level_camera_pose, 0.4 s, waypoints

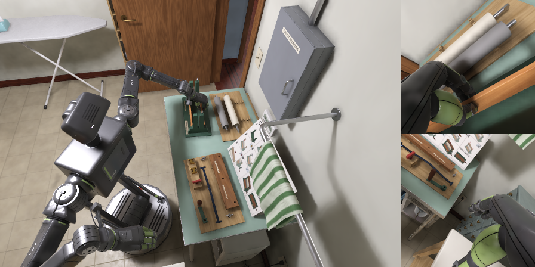R -207 921 180, 1 100 0, 96 -1 26, 96, tips 15 -12 123, 21 106 124, 4 106 125, -13 107 122, -28 104 102. L 41 1145 1014, 4 100 1, -99 4 -15, 3, tips 15 -38 124, 23 -55 126, 6 -56 125, -10 -43 56, -22 -42 51. Base. Camera 1212, 2 81 58, 100 -3 0
R448730295501600500596499526096t500500500i500500500m500500500r500500500l500500500 L510786503504600501401504485003t500500500i500500500m500500500r500500500l500500500 B500500500

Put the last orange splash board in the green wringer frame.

L510788504505600501401505485000t502485495i499508496m500507497
